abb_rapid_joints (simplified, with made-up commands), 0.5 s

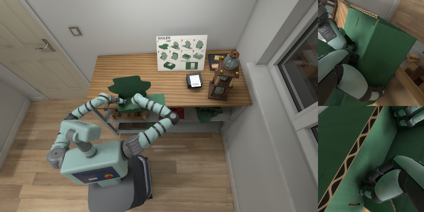R joints 55 78 -36 122 -151 85 143, 543 -302 863, 35 -54 -77, 56 77 -29, 0, tips 15 30 104, 17 40 101, 4 41 101. L joints 88 20 -54 88 87 -83 1, 535 -124 874, 38 7 -92, 6 99 10, 33, tips 13 -19 104, 18 -64 105, 4 -66 105. Torso joints 144. Base. Camera -166 -419 2001, 47 -1 -88, -16 -98 -8
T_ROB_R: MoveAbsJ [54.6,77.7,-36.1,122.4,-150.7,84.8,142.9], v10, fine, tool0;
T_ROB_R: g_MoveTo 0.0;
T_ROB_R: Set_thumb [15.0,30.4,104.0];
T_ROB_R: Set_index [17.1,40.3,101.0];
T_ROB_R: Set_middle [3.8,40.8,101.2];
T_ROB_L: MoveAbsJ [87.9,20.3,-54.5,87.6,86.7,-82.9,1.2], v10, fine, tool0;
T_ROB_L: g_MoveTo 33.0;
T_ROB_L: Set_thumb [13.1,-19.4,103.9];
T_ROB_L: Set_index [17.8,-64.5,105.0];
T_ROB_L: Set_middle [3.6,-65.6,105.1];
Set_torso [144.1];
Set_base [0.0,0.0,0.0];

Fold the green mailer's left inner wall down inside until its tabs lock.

T_ROB_R: MoveAbsJ [53.6,77.5,-36.4,122.2,-150.6,84.1,143.0], v20, fine, tool0;
T_ROB_R: Set_thumb [16.0,55.6,92.0];
T_ROB_R: Set_index [16.5,33.4,98.4];
T_ROB_R: Set_middle [3.8,40.6,101.0];
T_ROB_L: MoveAbsJ [83.3,22.7,-51.4,91.4,84.5,-77.3,-1.4], v40, fine, tool0;
T_ROB_L: g_MoveTo 12.1;
T_ROB_L: Set_thumb [13.1,-25.7,102.9];
T_ROB_L: Set_index [17.6,-55.2,103.9];
T_ROB_L: Set_middle [3.6,-60.7,104.1];
Set_base [-0.1,0.0,0.0];
